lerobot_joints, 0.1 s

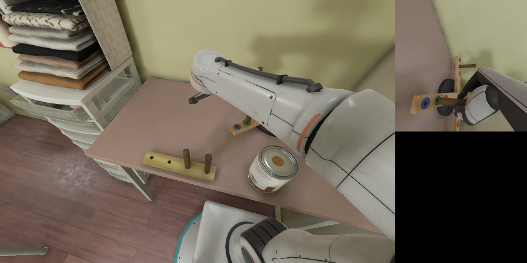R joints -39 -12 117 -82 86 18, 492 82 164, 3 -66 -75, 100 0 4, 7, tips 22 46 176, 22 84 178, 10 64 89, -14 61 80, -31 60 73. Torso joints 421. Camera 14 176 558, 61 16 -78, 25 -97 0
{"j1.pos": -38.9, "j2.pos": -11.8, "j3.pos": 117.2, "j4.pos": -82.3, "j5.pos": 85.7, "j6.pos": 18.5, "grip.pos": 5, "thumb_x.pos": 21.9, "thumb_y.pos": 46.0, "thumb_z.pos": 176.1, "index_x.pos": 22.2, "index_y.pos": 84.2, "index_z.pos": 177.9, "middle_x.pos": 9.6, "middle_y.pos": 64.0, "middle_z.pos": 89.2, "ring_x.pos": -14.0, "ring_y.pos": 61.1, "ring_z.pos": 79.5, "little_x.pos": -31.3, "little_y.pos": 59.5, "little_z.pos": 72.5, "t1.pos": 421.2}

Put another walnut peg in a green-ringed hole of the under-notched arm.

{"j1.pos": -39.1, "j2.pos": -11.7, "j3.pos": 118.2, "j4.pos": -82.4, "j5.pos": 85.1, "j6.pos": 19.6, "grip.pos": 0, "thumb_x.pos": 24.8, "thumb_y.pos": 64.2, "thumb_z.pos": 170.6, "index_x.pos": 25.2, "index_y.pos": 66.6, "index_z.pos": 172.2, "middle_x.pos": 9.5, "middle_y.pos": 64.1, "middle_z.pos": 89.3, "ring_x.pos": -14.2, "ring_y.pos": 61.4, "ring_z.pos": 79.2, "little_x.pos": -30.3, "little_y.pos": 58.6, "little_z.pos": 72.8, "t1.pos": 421.1}
